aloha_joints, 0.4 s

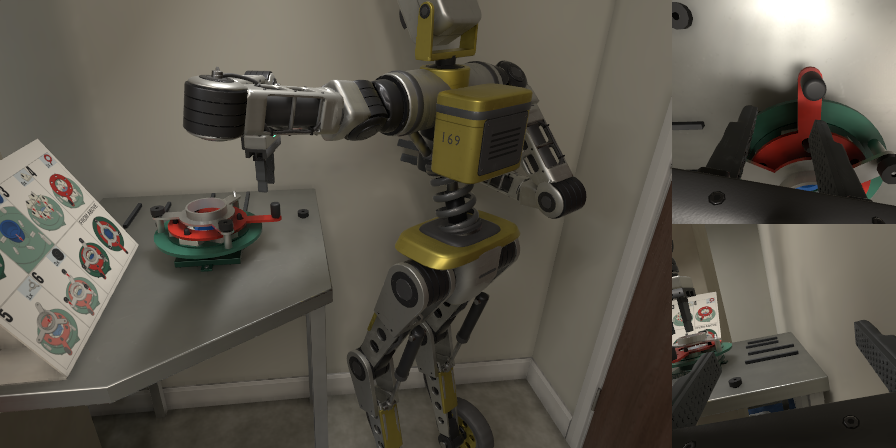R joints -46 -3 13 136 -67 63 -100, 256 -110 138, 60 76 25, 78 -63 5, 110. L joints 47 103 -42 144 -81 86 -91, 240 329 150, 0 0 -100, -70 71 0, 44. Torso joints 433. Base. Camera -626 771 514, 72 -53 -44, -59 -80 -1
[0.817, 1.801, -0.735, 2.512, -1.407, 1.500, -1.588, 0.40, -0.809, -0.048, 0.221, 2.374, -1.167, 1.105, -1.747, 1.00, 0.433, 0.000, 0.000, 0.000]

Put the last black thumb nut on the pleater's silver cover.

[0.772, 1.342, -0.694, 2.498, -1.602, 1.754, -0.977, 0.40, -0.808, -0.048, 0.221, 2.374, -1.167, 1.105, -1.747, 1.00, 0.433, 0.000, 0.000, 0.000]
